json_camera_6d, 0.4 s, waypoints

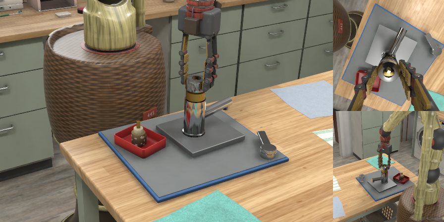R 74 -81 1259, -2 90 45, 87 24 -44, 52. Camera 674, 2 -89 -45
{"arm": {"position": [0.074, -0.081, 1.259], "rotation": [0.498, -0.378, 0.781, 0.867, 0.236, -0.438], "gripper": 0.052}}

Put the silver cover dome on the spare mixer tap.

{"arm": {"position": [0.073, -0.064, 1.268], "rotation": [0.498, -0.377, 0.781, 0.867, 0.235, -0.439], "gripper": 0.043}}
